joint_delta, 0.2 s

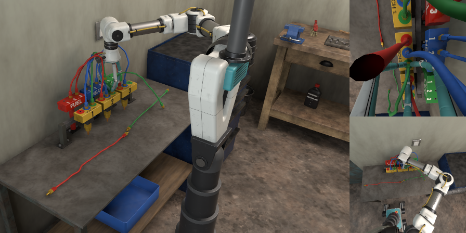R joints 86 47 -94 101 85 -84 88, 601 -245 173, 1 -1 -100, 82 -57 1, 12, tips 0 -9 197, 9 9 199, -14 8 200. Torso joints 439. Base. Camera -290 876 929, 38 -76 -53, -87 -49 8

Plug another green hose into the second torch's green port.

R498505509495513502534503t500498499i502501499m499501499 B500500500
